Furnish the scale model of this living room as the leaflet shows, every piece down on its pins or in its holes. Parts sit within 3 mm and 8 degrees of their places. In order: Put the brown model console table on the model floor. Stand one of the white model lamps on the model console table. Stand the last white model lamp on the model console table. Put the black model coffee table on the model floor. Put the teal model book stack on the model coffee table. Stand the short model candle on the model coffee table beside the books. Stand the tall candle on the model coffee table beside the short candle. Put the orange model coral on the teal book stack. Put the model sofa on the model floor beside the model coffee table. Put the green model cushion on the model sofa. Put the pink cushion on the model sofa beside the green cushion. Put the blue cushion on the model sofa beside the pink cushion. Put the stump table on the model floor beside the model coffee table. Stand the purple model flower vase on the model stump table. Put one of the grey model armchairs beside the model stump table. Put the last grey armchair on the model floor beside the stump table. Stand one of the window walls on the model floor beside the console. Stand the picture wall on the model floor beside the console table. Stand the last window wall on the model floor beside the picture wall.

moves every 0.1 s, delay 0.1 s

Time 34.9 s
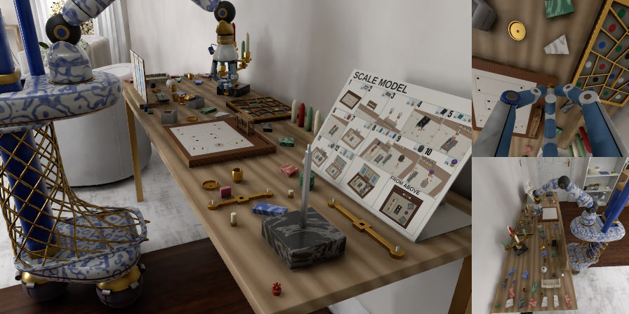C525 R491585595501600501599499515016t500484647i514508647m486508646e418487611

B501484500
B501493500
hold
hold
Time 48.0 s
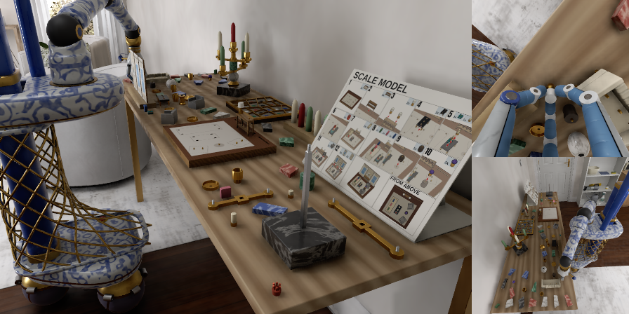C525 R372613735500600501578500563016t500484646i514509647m486508646e365511670

hold
hold
R500500505
R500496504
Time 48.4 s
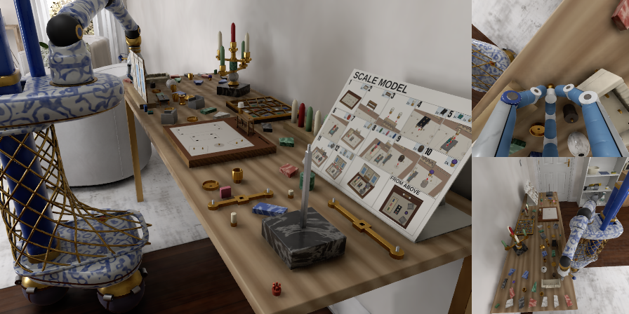C525 R373612735500600501578500563016t500485647i514509647m486508646e365511670

R501488504
R502480504
R505472506
R509467508
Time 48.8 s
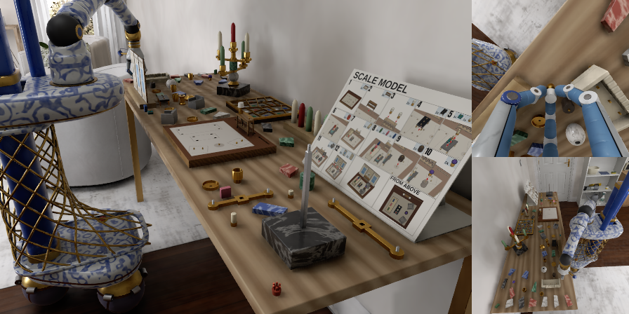C525 R373605735500600501578499563016t500485647i514509647m486508646e364507669

R517466512
R525468514
R530474508
R533479499
